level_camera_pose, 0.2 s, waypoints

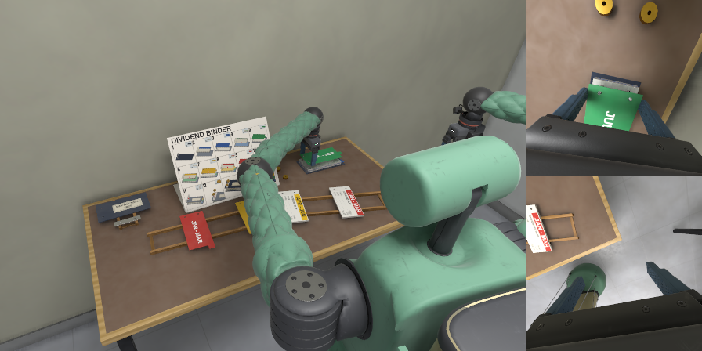R 699 708 1050, 0 100 0, 96 0 28, 110. L 225 941 1352, -1 100 0, -39 0 92, 89. Base. Camera 996, 1 61 79, 100 -2 0
R675677512500600500596500528110 L556735588499600500461500592089 B500500500

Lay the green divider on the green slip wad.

R675677513500600500596500528110 L556737588500600500461500592084
